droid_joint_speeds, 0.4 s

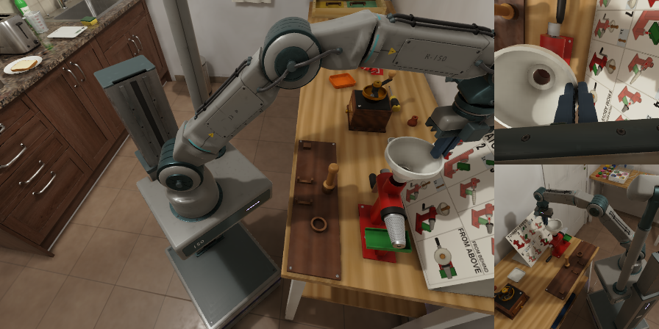R joints -56 39 -11 61 7 80 80, 454 478 1108, 0 1 -100, 55 84 1, 4. Torso joints 530. Base. Camera 525 -91 1571, -55 34 -76, 60 80 -8

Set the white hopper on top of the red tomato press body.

[-0.01, 0.00, 0.00, 0.15, 0.00, -0.15, -0.01, 1.00, 0.000, 0.000, 0.000, 0.000]
